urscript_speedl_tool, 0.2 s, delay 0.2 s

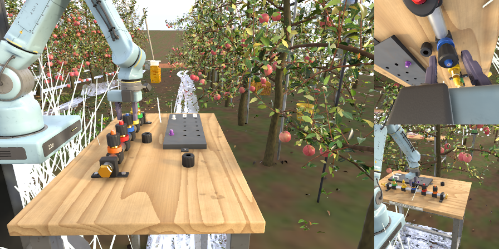R -178 211 757, 0 100 0, -98 0 18, 44. Camera 1155, 0 30 95, 100 0 0

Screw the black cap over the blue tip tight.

speedl(in_tool([-0.038, 0.007, 0.004, 0.01, -0.01, -2.14]), a=5)
rq_move(100)
